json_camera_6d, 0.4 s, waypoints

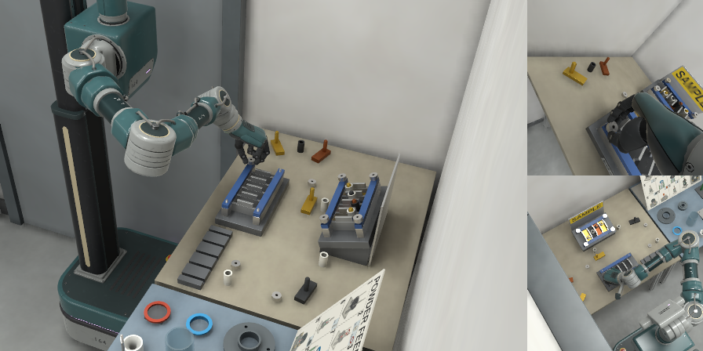R -36 -47 1800, -5 78 62, 99 -6 15, 12, tips 12 33 124, 25 59 125, 7 62 126, -10 43 56, -22 42 51. Base. Camera 1170, 5 -78 -63
{"arm": {"position": [-0.036, -0.047, 1.800], "rotation": [-0.153, -0.623, 0.767, 0.987, -0.060, 0.149], "gripper": 0.012, "thumb": [0.012, 0.033, 0.124], "index": [0.025, 0.059, 0.125], "middle": [0.007, 0.062, 0.126], "ring": [-0.010, 0.043, 0.056], "little": [-0.022, 0.042, 0.051]}, "base": [0.000, 0.000, 0.000]}

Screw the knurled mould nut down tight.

{"arm": {"position": [-0.036, -0.046, 1.800], "rotation": [0.141, -0.613, 0.777, 0.989, 0.126, -0.080], "gripper": 0.000, "thumb": [0.023, 0.057, 0.115], "index": [0.022, 0.048, 0.120], "middle": [0.006, 0.048, 0.120], "ring": [-0.010, 0.043, 0.055], "little": [-0.022, 0.042, 0.051]}, "base": [0.000, 0.000, 0.000]}
